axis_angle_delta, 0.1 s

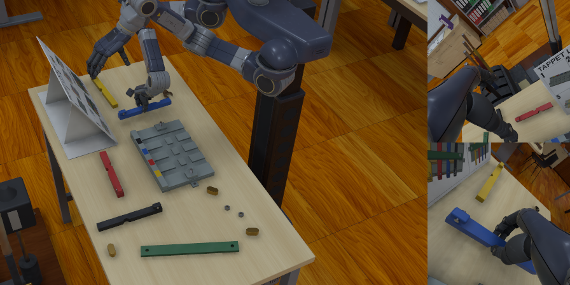R 354 -238 898, 1 0 -100, 5 -100 0, 11, tips 15 38 124, 23 65 125, 6 65 125, -10 43 56, -22 42 51. L 531 -39 1281, 0 0 -100, -100 0 0, 96, tips 15 12 123, 21 -106 124, 4 -106 125, -13 -107 122, -28 -104 102. Base. Camera 927 1320 2307, -36 -62 -69, -89 46 5

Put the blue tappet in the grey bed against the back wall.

right position: -0.3 0.9 2.3; rotation: 0.01 0.01 1.00 7.5; gripper: 0.0; thumb: 0.3 2.6 -1.2; index: -0.1 -1.3 -0.4; middle: 0.0 -1.2 -0.5; ring: 0.0 -0.1 0.0; little: 0.1 0.0 0.0
left position: 0.0 0.0 0.0; rotation: -0.62 -0.78 0.03 0.1
base: 0.0 0.0 0.0
